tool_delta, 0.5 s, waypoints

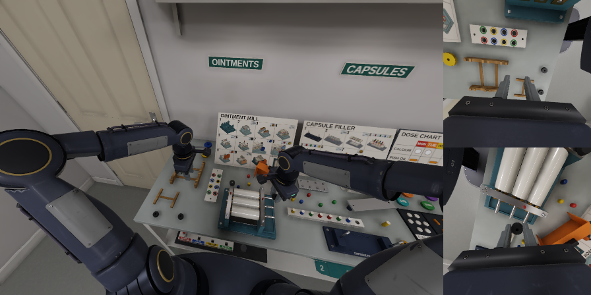R 215 561 304, 0 100 0, -30 0 95, 24. L -137 532 390, 0 100 0, -18 0 -98, 31. Base. Camera 707, 0 69 72, 100 0 0

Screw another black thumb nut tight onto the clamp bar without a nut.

R520563501500500436476 L500500500 B500500500
